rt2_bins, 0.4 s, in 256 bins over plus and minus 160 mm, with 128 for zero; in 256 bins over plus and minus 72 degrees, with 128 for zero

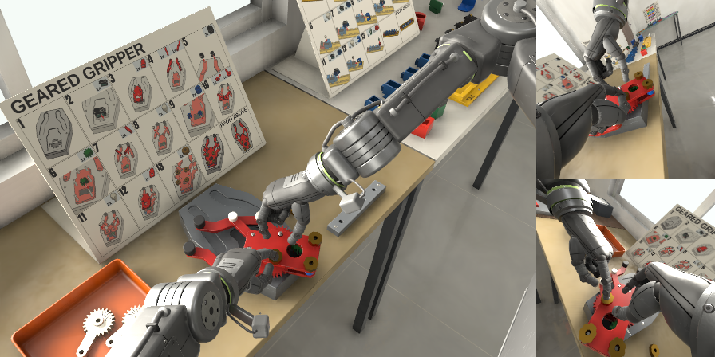R 447 -63 105, -5 22 -97, 91 42 4, 15, tips 13 20 105, 12 59 106, 5 36 62, -8 34 55, -18 33 50. L 428 10 67, -15 -30 -94, -40 89 -22, 0, tips 27 -65 79, 24 -92 102, 4 -33 54, -8 -31 50, -19 -31 46. Base. Camera 199 316 701, 40 -56 -72, -80 -59 1

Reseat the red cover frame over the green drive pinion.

0 126 133 120 127 128 129 208 128 128 128 128 128 128 128 128 128 128 128 128 128 128 128 128 128 128 128 128 128 255 128 128 128 129 128 127 128 128 128 128 128 128 128 128 128 128 128 128
